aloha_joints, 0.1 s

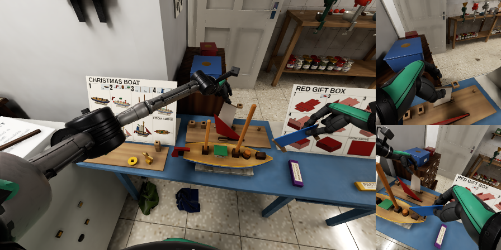R joints 10 36 10 115 58 -78 14, 476 -270 273, 5 40 -91, 99 10 10, 0, tips 15 39 124, 24 51 125, 6 52 125, -10 43 56, -22 42 51. L joints 62 14 -64 62 38 -40 66, 674 -37 210, 15 -54 -83, -99 -12 -11, 32, tips 15 -23 124, 23 -70 125, 6 -71 125, -10 -40 66, -21 -39 60. Torso joints 354. Base. Head 12 45. Camera 93 17 631, 67 15 -73, 21 -98 -1
[1.077, 0.243, -1.109, 1.087, 0.661, -0.701, 1.152, 0.34, 0.015, -0.023, 0.124, 0.023, -0.070, 0.125, 0.006, -0.071, 0.125, -0.010, -0.040, 0.066, -0.021, -0.039, 0.060, 0.170, 0.633, 0.171, 2.015, 1.018, -1.370, 0.238, 0.00, 0.015, 0.039, 0.124, 0.024, 0.051, 0.125, 0.006, 0.052, 0.125, -0.010, 0.043, 0.056, -0.022, 0.042, 0.051, 0.354, 0.000, 0.000, 0.000, 0.213, 0.787]

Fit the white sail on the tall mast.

[1.060, 0.232, -1.110, 1.060, 0.653, -0.669, 1.147, 0.24, 0.015, -0.028, 0.124, 0.023, -0.066, 0.125, 0.006, -0.066, 0.125, -0.010, -0.040, 0.066, -0.021, -0.039, 0.060, 0.171, 0.633, 0.171, 2.015, 1.018, -1.370, 0.238, 0.00, 0.018, 0.057, 0.117, 0.021, 0.040, 0.120, 0.005, 0.043, 0.120, -0.010, 0.043, 0.056, -0.021, 0.041, 0.052, 0.354, 0.000, 0.000, -0.001, 0.213, 0.787]
